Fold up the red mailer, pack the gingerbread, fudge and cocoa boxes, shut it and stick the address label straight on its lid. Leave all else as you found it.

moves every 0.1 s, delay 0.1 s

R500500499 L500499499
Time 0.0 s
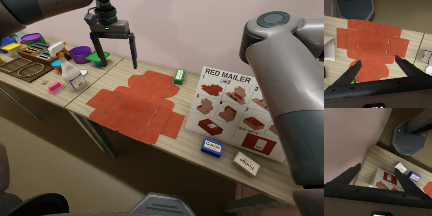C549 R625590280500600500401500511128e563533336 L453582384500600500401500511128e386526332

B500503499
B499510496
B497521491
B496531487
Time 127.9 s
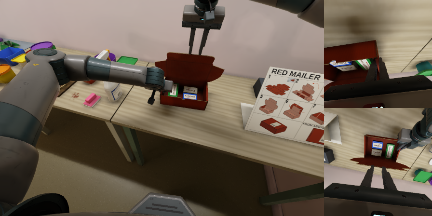C549 R535571393507595530402500520030e600518324 L500629396512579560402500520008e409558346

R497523482504500500500e510508498
R496526480507500499500 L500503499
R497527482510500498500
R498529488512500497500
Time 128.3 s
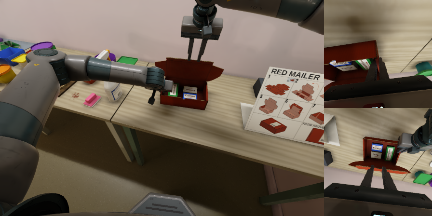C549 R534577388507594534402500520030e603520323 L500629396512579561402500519008e410559346

R499530493513500497500
R500531498513500497500
R500531501512500497500
R501530505512500498500
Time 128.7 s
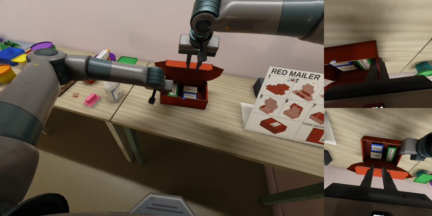C549 R534586385510588547402500520030e606523322 L500629396512579561402500519008e410559346

R502527509511500498500
R503526513509500498500
R504522516507500498500
R503515512
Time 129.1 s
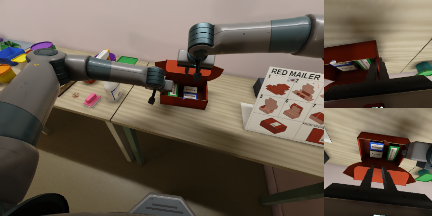C549 R534594387511582557402500520030e607529324 L500629396512579561402500519008e410559346

R502503505
R502481490499497500500 L500502498
R503461477496494500506 L500501498499501500526
R510449473494487500500 L500499498
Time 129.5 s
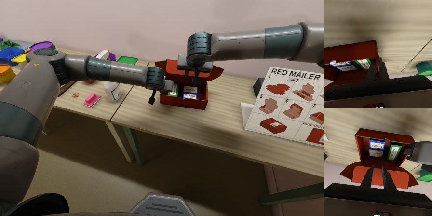C549 R535597389512579560402500519030e607531324 L500629396512579561402500519008e410558346

R518447475494482500511 L499495498
R528453482495477499500 L499490494
R537461489495476498503 L498483489
R545473497496475495500 L495467478500502500500
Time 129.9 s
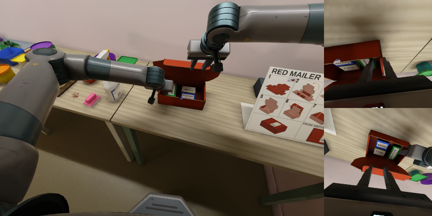C549 R540581382502583556400501502041e618522314 L500628395512579560402500520034e409558345

R552483505498476493504e541502464 L491452471499504501504
R557492512499476491500 L487442475497510503500
R560498518500477490509 L484439485495517505507
R556511526502481490500 L483443497493521507500
